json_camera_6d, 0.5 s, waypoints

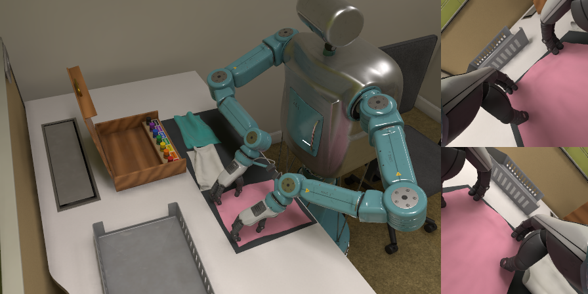R 24 167 1252, -5 78 62, -87 27 -41, 55, tips 15 11 124, 21 80 125, 4 82 125. L 83 259 1149, -8 74 67, 93 -19 31, 55, tips 14 -11 124, 21 -81 125, 4 -81 125. Base. Camera 955, 5 -76 -65
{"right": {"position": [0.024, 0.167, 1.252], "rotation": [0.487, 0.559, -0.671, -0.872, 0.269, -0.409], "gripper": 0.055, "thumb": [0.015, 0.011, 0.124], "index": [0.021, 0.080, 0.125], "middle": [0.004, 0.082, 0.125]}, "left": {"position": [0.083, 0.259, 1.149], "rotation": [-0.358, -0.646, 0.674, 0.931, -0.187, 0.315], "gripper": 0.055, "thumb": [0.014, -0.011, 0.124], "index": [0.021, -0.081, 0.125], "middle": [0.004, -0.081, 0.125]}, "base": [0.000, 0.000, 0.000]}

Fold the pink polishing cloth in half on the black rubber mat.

{"right": {"position": [0.024, 0.170, 1.255], "rotation": [0.487, 0.561, -0.669, -0.871, 0.265, -0.413], "gripper": 0.014, "thumb": [0.017, 0.040, 0.119], "index": [0.020, 0.058, 0.122], "middle": [0.004, 0.069, 0.124]}, "left": {"position": [0.083, 0.264, 1.152], "rotation": [-0.351, -0.651, 0.673, 0.933, -0.182, 0.310], "gripper": 0.016, "thumb": [0.017, -0.039, 0.119], "index": [0.020, -0.059, 0.122], "middle": [0.005, -0.069, 0.124]}, "base": [0.001, -0.001, -0.001]}
